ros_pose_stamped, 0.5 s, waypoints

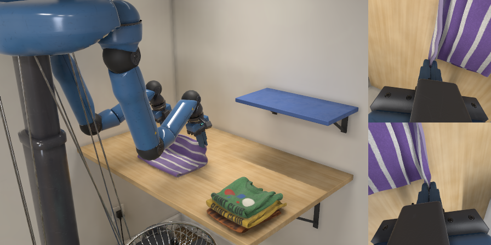R 538 -84 103, 27 0 -96, 96 1 27, 6. L 534 158 104, 28 0 -96, -96 -1 -28, 5. Base. Camera -617 -1297 815, 62 71 -34, 75 -67 -4
right_pose: {position: {x: 0.5378, y: -0.0838, z: 0.1026}, orientation: {x: 0.698, y: 0.703, z: 0.098, w: 0.096}}
right_gripper: {position: 0.0061}
left_pose: {position: {x: 0.5344, y: 0.1579, z: 0.1037}, orientation: {x: -0.704, y: 0.697, z: -0.100, w: 0.097}}
left_gripper: {position: 0.0052}
base: {forward: 0.0000, left: 0.0000, turn_left: 0.000}

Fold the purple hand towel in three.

right_pose: {position: {x: 0.4866, y: -0.0834, z: 0.1050}, orientation: {x: 0.690, y: 0.696, z: 0.141, w: 0.138}}
right_gripper: {position: 0.0075}
left_pose: {position: {x: 0.4833, y: 0.1578, z: 0.1048}, orientation: {x: -0.696, y: 0.690, z: -0.143, w: 0.139}}
left_gripper: {position: 0.0071}
